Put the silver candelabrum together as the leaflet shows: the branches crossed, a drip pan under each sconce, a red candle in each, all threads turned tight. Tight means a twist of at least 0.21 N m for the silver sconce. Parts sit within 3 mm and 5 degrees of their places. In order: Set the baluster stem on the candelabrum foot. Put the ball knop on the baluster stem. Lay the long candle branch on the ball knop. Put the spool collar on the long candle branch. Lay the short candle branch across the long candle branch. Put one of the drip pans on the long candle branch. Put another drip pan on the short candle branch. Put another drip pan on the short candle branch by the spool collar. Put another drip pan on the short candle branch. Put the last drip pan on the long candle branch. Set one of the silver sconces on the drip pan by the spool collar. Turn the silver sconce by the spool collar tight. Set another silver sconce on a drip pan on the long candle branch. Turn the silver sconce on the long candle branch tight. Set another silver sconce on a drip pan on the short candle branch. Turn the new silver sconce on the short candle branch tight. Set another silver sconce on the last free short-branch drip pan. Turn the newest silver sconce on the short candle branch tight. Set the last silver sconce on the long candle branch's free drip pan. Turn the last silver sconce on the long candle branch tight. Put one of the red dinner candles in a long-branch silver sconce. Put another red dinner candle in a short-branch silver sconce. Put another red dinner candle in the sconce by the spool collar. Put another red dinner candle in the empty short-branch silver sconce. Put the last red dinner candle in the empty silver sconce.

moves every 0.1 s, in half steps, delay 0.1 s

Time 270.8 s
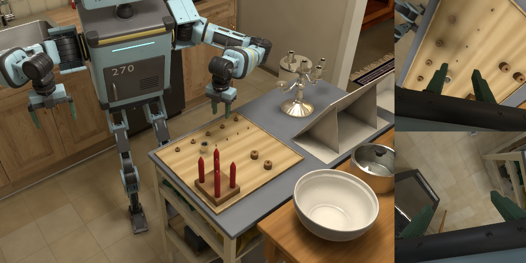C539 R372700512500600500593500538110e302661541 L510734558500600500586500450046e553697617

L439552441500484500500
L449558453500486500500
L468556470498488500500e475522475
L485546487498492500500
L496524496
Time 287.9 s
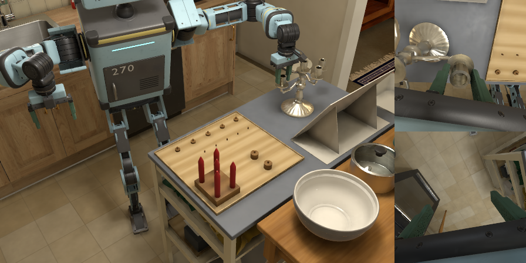C539 R372700512500600500593500538110e302661541 L581721604500600500411500455039e556670677

L500498500500462500500
L500500500500418500500
L500500500500394500500
L500500500500390500500
L500500500500388500500
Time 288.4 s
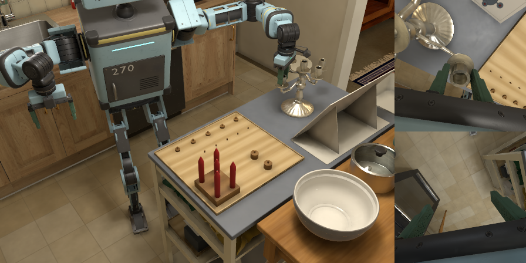C539 R372700512500600500593500538110e302661541 L580720604500600500452499412039e556670677

L500500500500388500500
L500500500500388500500e502506500
L500500500500388500500
L500500498500388500500
L500502500502388500500
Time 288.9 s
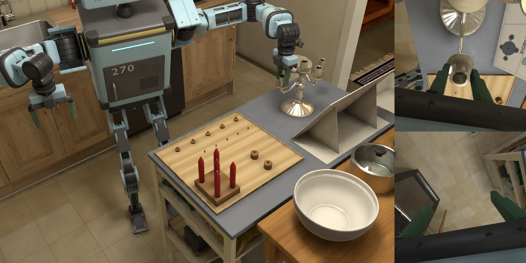C539 R372700512500600500593500538110e302661541 L581720604500600499552499414039e556670677

L500500500500388500500
L500500500500388500500
L500500500500388500500
L500500500500388500500
L500500500500388500500
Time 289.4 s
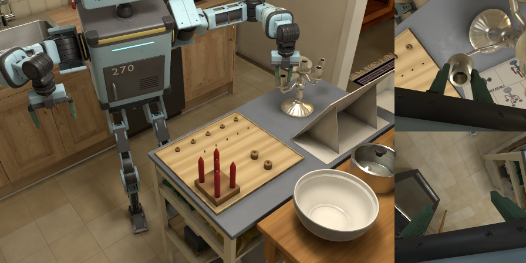C539 R372700512500600500593500538110e302661541 L581721604500600499600500502039e556670677

L498500500500388500500
L500500500500388500500
L500500500500388500500
L500500500500388500500
L500500500500388500500
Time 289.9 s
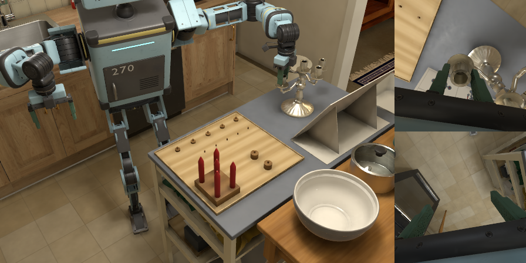C539 R372700512500600500593500538110e302661541 L580721604500600500549500587039e556670677

L500500500498388500500
L500500500498388500500e502508502
L500500500500388500500
L500500498500388500500
L500500502500388500500
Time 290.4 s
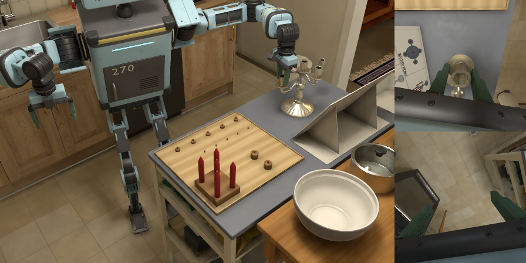C539 R372700512500600500593500538110e302661541 L580721604500600500441500581039e556671677

L500500500500388500500
L500500500500396500500
L500500500500406500500
L500498500500438500500
L500500500500474500500
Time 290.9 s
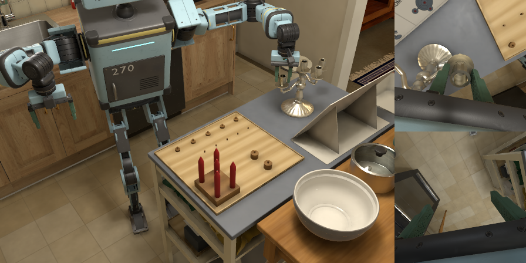C539 R372700512500600500593500538110e302661541 L580720604500600500400500508039e556670677

hold
L500500500500500500461
hold
L500500500
hold
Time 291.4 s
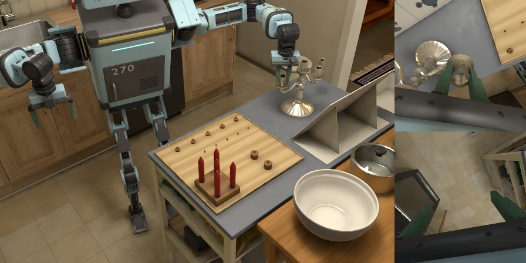C539 R372700512500600500593500538110e302661541 L580720604500600500400500505030e556670677

L500500500500504500500
L500500500500538500500
L500500500500582500500
L500500500500606500500
L500500500500612500500
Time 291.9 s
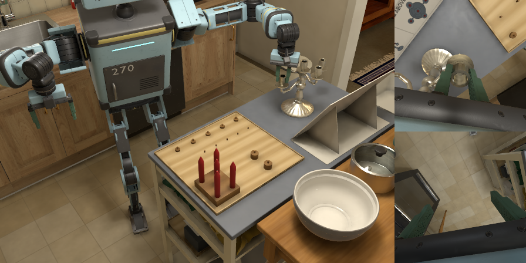C539 R372700512500600500593500538110e302661541 L580720604500600500415500552029e556670677

L500500500500612500500
L500500500500612500500
L502500500500612500500
L502502500500612500500
L502502500500612500500
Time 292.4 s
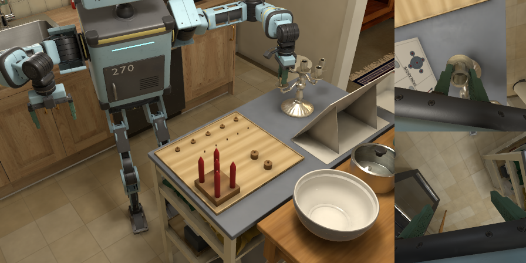C539 R371700512500600500593500538110e302661541 L580721604500600500502500600029e556670677

L502502498500612500500
L502502498500612500500
L502502498500612500500
L502502498500614500500
L502502498500614500500
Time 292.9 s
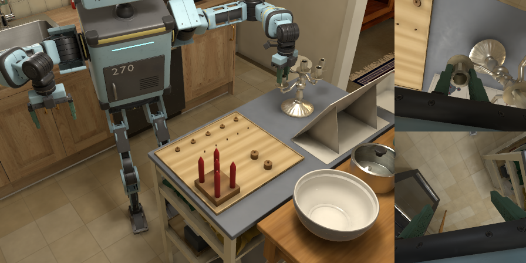C539 R372700512500600500593500538110e302661541 L580721604500600499582500557029e556669677

L500502498500612500500
L500502498500612500500
L500502496500612500500
L500502496500612500500e502508500
L500502496500612500500
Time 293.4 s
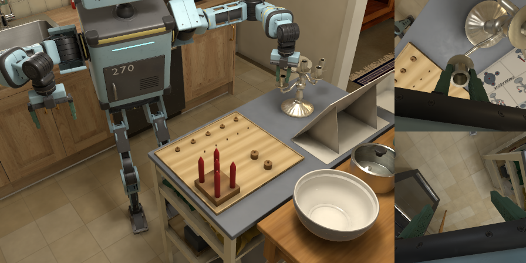C539 R372700512500600500593500538110e302661541 L581721604500600499586500449029e556670677

L498502498500612500500
L498502498500614500500
L498502498500614500500
L498502498500612500500
L498502498500612500500
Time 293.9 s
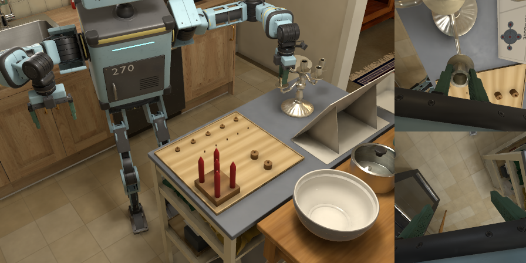C539 R372700512500600500593500538110e302661541 L581721604500600500499500400029e556670677

L498502498500612500500
L498502498500612500500
L498502500500606500500
L498502500500594500500
L498502500500560500500
